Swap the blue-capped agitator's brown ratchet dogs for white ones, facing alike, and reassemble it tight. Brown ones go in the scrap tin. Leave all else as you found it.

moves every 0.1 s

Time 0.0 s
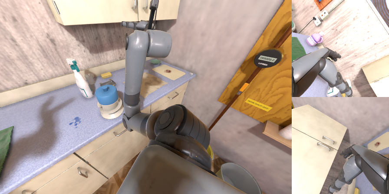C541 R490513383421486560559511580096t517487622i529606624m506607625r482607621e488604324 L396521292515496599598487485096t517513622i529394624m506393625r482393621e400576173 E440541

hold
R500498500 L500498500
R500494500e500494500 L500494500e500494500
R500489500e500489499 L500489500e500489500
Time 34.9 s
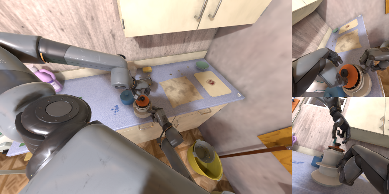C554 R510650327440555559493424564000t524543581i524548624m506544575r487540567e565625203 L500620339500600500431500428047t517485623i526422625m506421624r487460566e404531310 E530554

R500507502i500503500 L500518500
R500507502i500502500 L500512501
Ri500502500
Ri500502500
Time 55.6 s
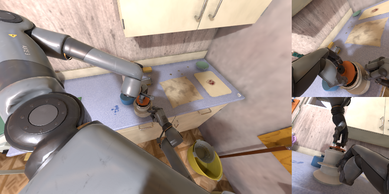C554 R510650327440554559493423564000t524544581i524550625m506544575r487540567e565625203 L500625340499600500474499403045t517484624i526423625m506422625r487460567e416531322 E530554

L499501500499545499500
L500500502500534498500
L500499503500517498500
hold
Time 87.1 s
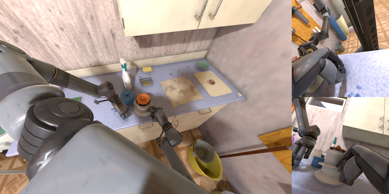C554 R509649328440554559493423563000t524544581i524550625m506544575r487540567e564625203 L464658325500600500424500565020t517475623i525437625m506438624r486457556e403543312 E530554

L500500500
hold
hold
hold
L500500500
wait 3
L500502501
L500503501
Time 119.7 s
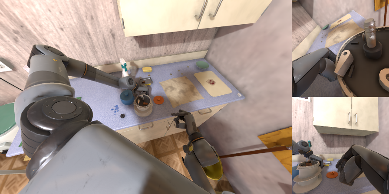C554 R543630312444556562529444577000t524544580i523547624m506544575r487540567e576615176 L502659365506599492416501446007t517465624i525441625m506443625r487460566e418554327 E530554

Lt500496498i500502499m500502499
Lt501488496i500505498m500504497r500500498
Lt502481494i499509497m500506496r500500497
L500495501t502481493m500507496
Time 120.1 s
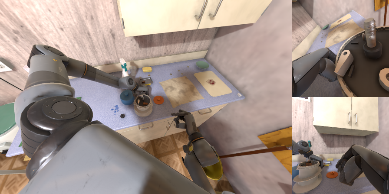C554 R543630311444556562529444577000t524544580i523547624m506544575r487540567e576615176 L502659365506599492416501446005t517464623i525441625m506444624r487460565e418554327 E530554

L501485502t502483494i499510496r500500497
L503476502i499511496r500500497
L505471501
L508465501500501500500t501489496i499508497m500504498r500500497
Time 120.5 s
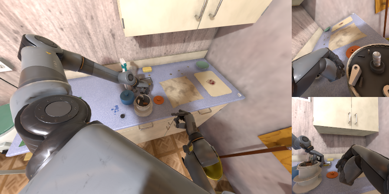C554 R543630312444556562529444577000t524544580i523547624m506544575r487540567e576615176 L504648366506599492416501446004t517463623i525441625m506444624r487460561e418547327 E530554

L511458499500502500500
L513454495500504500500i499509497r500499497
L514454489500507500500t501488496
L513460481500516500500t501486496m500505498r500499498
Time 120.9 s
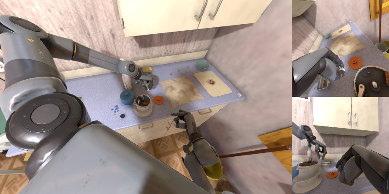C554 R543630312444556562529444577000t524544580i523547624m506544575r487540567e576615176 L509628363505600492411501454004t517463623i525441625m506444624r487459558e418535324 E530554

L510471473500528500500t501484494i499510496m500506497r500499498
L506483469499537501500i499511496m500507497
L504493470499539500500t502484494r500499499
L503498476499534500500
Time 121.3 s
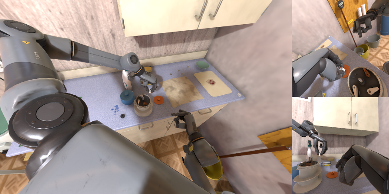C554 R543630312444556562529444577000t524544580i523547624m506544575r487540567e576615176 L511622351501600491400500498004t517463623i525441625m506444624r486458556e416537323 E530554

L502500483499525500500
L501500489499515500500t501487496i499510497m500505498
L500500495499506500500t501489496i499508497m500504498
Lt501489497
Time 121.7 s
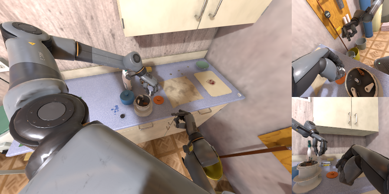C554 R543630312444556562529444577000t524544580i523547624m506544575r487540567e576615176 L511622346498599490403501524004t517463623i525441625m506444624r486457556e418538325 E530554

hold
hold
hold
hold
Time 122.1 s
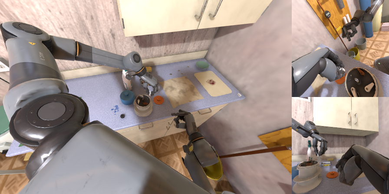C554 R543630311444556562529444577000t524544580i523547624m506544575r487540567e576615176 L511622346498599490403501523004t517464624i525441624m506444624r486457556e418538325 E530554

L498504498
L495508497
L493510496500499500500
L493510496
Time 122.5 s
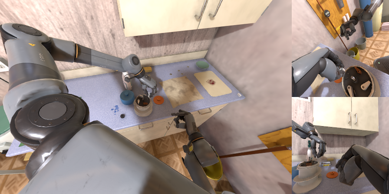C554 R543630311444556562529444577000t524544580i523547624m506544575r487540567e576615176 L509625345498599490403501523004t517464624i525441624m506444624r486457556e417539325 E530554

L494510496500499501500
L496507497
L498503498
hold
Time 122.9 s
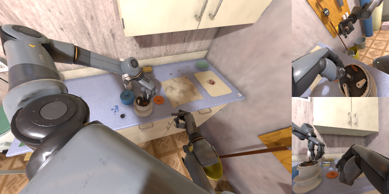C554 R543630311444556562529444577000t524544580i523547624m506544575r487540567e576615176 L508628344497599490402500522004t517464624i525441624m506444624r486457556e416540324 E530554

hold
L500500500
L500502500
L500505500
L500506500
L500505500
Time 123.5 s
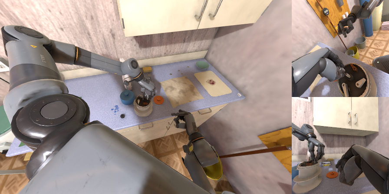C554 R543630312444556562529444577000t524544580i523547624m506544575r487540567e576615176 L508629344497599490402500522004t517464624i525441624m506444624r486457556e416540324 E530554

L501505500
L501506499t502487495
L501505499t502488496m500503499
L501505500t502486495i499508497m500504498
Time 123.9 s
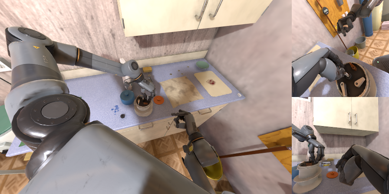C554 R543630311444556562529444577000t524544580i523547624m506544575r487540567e576615176 L508631344498599490402500522004t517464623i525442624m506444624r486457556e417541325 E530554

L500506500t502484494i499509497m500505498
L500507499t502482494i499510497
L500499500
Li499510496
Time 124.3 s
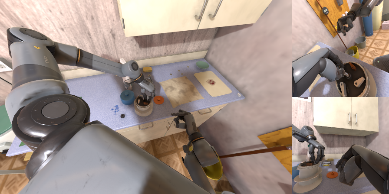C554 R543630312444556562529444577000t524544580i523547624m506544575r487540567e576615176 L508632344498599490402500522004t517463623i525441625m506444624r486457556e417542325 E530554

Lt502483494i499511496
hold
hold
hold
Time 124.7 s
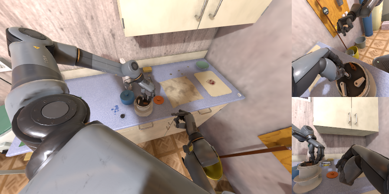C554 R543630312444556562529444577000t524544580i523547624m506544575r487540567e576615176 L508632344498599490402500522004t517463623i525441625m506444624r486457556e417541325 E530554

Lt501489496i499508497m500503499
hold
L500500500t502487495i499509496m500504498
Lt502489496i499508497m500503498
hold
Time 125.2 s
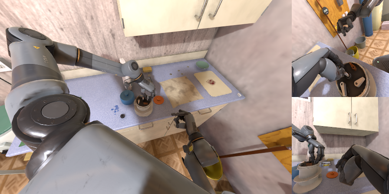C554 R543630312444556562529444577000t524544580i523547624m506544575r487540567e576615176 L508632344497599490402500522004t517463623i525441624m506444624r486457556e417541325 E530554

Lm500503499
hold
hold
hold
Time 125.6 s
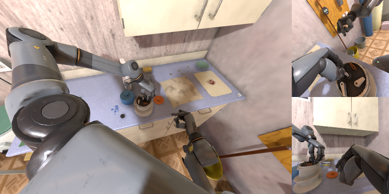C554 R543630312444556562529444577000t524544580i523547624m506544575r487540567e576615176 L508632344498599490402500522004t517463623i525441624m506444624r486457556e417541325 E530554

L499501500
hold
hold
L500500500500501500500t501491497i499507498m500503499
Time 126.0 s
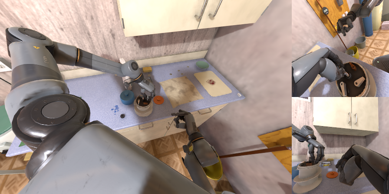C554 R543630312444556562529444577000t524544580i523547624m506544575r487540567e576615176 L508632344498599490402500522004t517463623i525441625m506444624r486457556e417541325 E530554

Lt500497499i500502499m500501499
L500501500500501500500t500501500i500499500m500499500
L500501500500502500500t500501500i500499500m500498500
L500500500t500502500i500498500m500498500
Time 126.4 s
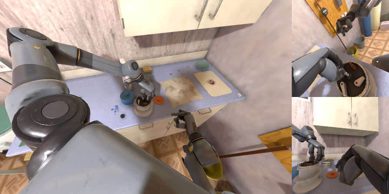C554 R543630312444556562529444577000t524544580i523547624m506544575r487540567e576615176 L508632344497599490403500524007t517465623i525439625m506443624r486457556e417542325 E530554

L500498500500501500500t500502500i500498500m500497500
L500487500t500506500i501494500m500492500r500501502
L500475499500503499500t500506500r500501505
L499469494500517498500i500497500r500503506
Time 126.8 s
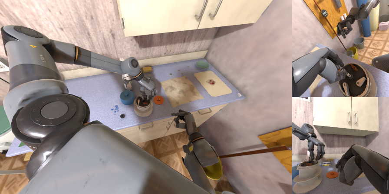C554 R543630311444556562529444577000t524544580i523547624m506544575r487540567e576615176 L507626343498600490404500526018t517469623i525434625m506436624r487458558e416540324 E530554

L497471487501533497500m500498501r500502506
L496480484502544496500r500501505
L496489483502548496500r500500504
L495496483501550496500t500501501
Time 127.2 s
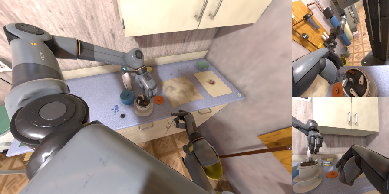C554 R543630312444556562529444577000t524544580i523547624m506544575r487540567e576615176 L506617337499600495435503576021t517472623i525434625m506434625r487460565e420540327 E530554

L495501482502550497500e526504517
L495505482502548498500t500501500e527502516
L495507483502545499500e526502514
L496507486502536499500
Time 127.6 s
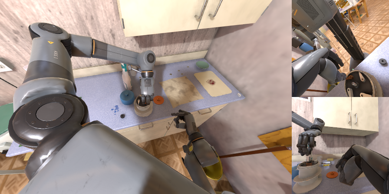C554 R543630312444556562529444577000t524544580i523547624m506544575r487540567e576615176 L503619330500600499500501600022t517473624i525434625m506434625r487460566e430541333 E530554

L498505490501525500500
L499503496500512500500
L499501499500504500500
hold
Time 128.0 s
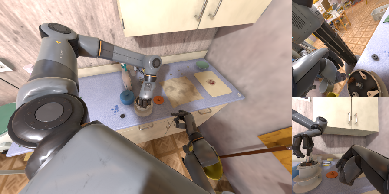C554 R543630311444556562529444577000t524544580i523547624m506544575r487540567e576615176 L502620328500600500523500597022t517473623i525434625m506434625r487460566e434542335 E530554

hold
hold
L501506508
L502512515
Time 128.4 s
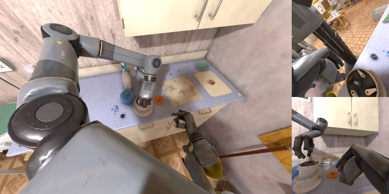C554 R543630312444556562529444577000t524544580i523547624m506544575r487540567e576615176 L503622330500600500523500597022t517473623i525434625m506434625r487460566e434542335 E530554

L502514514
L501514509
L500514504
L500513501
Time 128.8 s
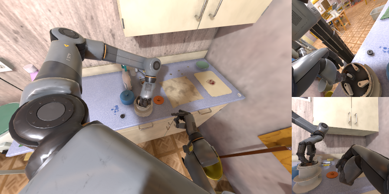C554 R543630311444556562529444577000t524544580i523547624m506544575r487540567e576615176 L503627333500600499523501597022t517473623i525434625m506434625r487460566e437545336 E530554

L500512500
L500512500
hold
L500502500
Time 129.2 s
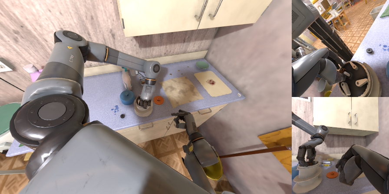C554 R543630312444556562529444577000t524544580i523547624m506544575r487540567e576615176 L503632334500600500523500597022t517473623i525434625m506434625r487460566e438548337 E530554

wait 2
Lt500496500i500505500m500506500
hold
Lt500496500i500505500m500503500
Lt500496500i499506500m500500499
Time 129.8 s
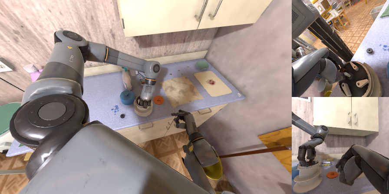C554 R543630312444556562529444577000t524544580i523547624m506544575r487540567e576615176 L503632334500600500523500597015t517469623i525438625m506437626r487460566e438548337 E530554

Lt500496500i499505500m500499499
Lt500501500i499506499
Li499506500
Lt500497499i500502499m500501499
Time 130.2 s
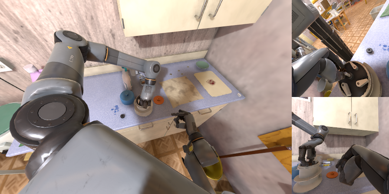C554 R543630311444556562529444577000t524544580i523547624m506544575r487540567e576615176 L503632334500600500523500597012t517469624i524444625m506437624r487460566e438548337 E530554

Lt501489497i500504498m500504498r500499499
Lt502482495i499507497m500507498r500500497
L500494500t502482495i499509497m500507498
L500483499t502485495i499510496r500500497
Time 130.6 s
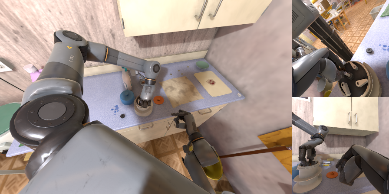C554 R543630311444556562529444577000t524544580i523547624m506544575r487540567e576615176 L503631334500600500523500597005t516464623i524443625m506442623r487460564e438547337 E530554

L500473500500502500500t502486495i499513495m500505498r500500497
L500468502500506500500t503486495i499514495r500500497
L501468508500516500500t503485495i499513495r500500497
L501472519500530500500r500500497e520487505
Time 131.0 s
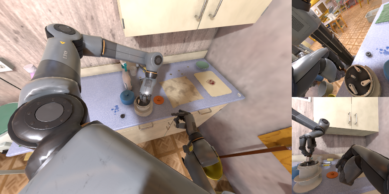C554 R543630312444556562529444577000t524544580i523547624m506544575r487540567e576615176 L503618335500600500534500594005t516464623i524443625m506443623r487460560e437542337 E530554

L502485533500540500500e530492508
L503506546500544500500e535501509
L502521553500546500500r500499499e536506508
L501526557501547500500e530505505
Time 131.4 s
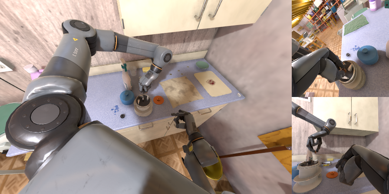C554 R543630312444556562529444577000t524544580i523547624m506544575r487540567e576615176 L504619353501600499583500555005t516464623i524444625m506443623r487460558e450541340 E530554

L500526557501546500500e526502503
L500525556501546500500r500499499e520503502
L501525556501547500500
L501526556502547500500
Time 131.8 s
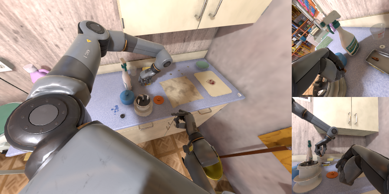C554 R543630312444556562529444577000t524544580i523547624m506544575r487540567e576615176 L504629377500600499599500490005t516464623i524444625m506443623r487458557e459543341 E530554

L501525556502547499500
L501525556501547499500
L500525555501545500500
L500524551501543500500
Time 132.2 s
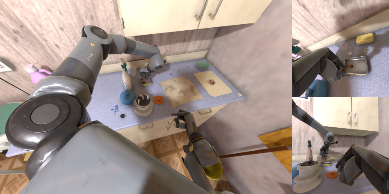C554 R543630311444556562529444577000t524544580i523547624m506544575r487540567e576615176 L505639401500600499571499430005t516464623i524444625m506443623r487458557e459546341 E530554

L500520543501536499500
L500514532501526499500
L500508519502516499500
L500504508502508499500
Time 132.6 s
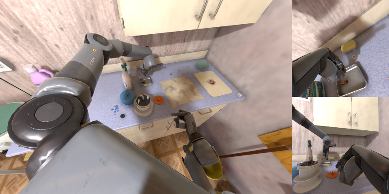C554 R543630311444556562529444577000t524544580i523547624m506544575r487540567e576615176 L506645415499600499537500407005t516464623i524444625m506443623r487458557e458552341 E530554

Lt504485495r500499499
hold
hold
L500500500
